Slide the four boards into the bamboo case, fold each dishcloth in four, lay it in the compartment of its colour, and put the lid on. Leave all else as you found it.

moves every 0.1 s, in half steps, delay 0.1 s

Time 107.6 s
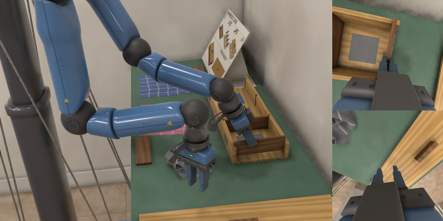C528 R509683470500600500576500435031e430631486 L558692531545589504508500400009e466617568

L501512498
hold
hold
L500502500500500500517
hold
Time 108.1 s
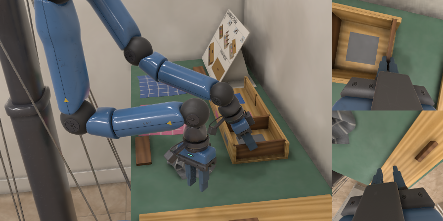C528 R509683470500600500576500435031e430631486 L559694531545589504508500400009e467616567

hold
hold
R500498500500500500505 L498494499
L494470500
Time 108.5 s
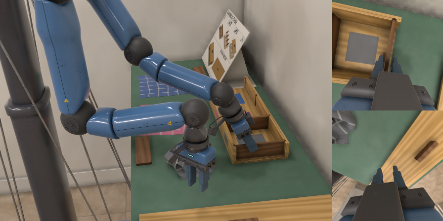C528 R509683469500600500576500435031e430631486 L559695531545589504508500400026e467616567

L487448501500504500540
L466454503503516503540
L442474508506528508532
L433490509506532508500
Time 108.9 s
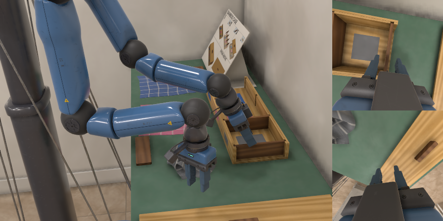C528 R509683469500600500576500435036e431631486 L555686531544590502502501400054e461620571

L433500509508534508500
L431504509508534510500
L433502509508534510500
L433502509508534508500
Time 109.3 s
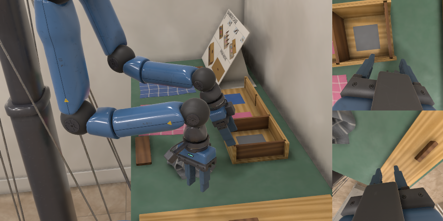C528 R509683470500600500576500435036e430631486 L540685533538593497476506403072e450626577

L433502509508534508500
L433502509508532508500
L433502509506532510500
L433502509506534510500
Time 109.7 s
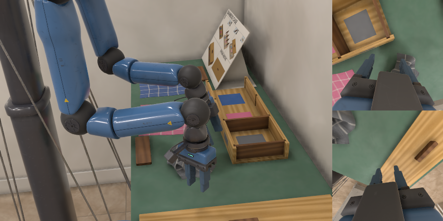C528 R509683470500600500576500435036e431631486 L525686535530595494452510413072e440629583

L433502511508534508500
L433502511508534508500
L433502511508534510500
L433502509508532510500
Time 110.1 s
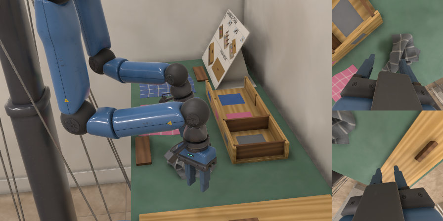C528 R509683470500600500576500435036e431631486 L510686538522597492430510429072e431631588

L433502511508532508500
L435502512508534508500
L435502512506534510500
L433500511506532510500
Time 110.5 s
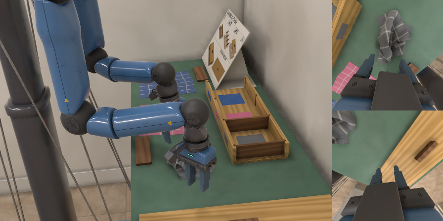C528 R509683470500600500576500435036e430631486 L495686540513599493413508451072e424631593

L433502511508534508500
L433502511508534508500
L432504513508532510500
L428512514506528508500
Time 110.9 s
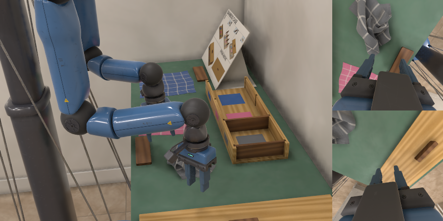C528 R509683470500600500576500435036e430631486 L480687543505600496403504475072e418631599

L430522513505524505500
L447524511503514505500
L467522506
L485512502
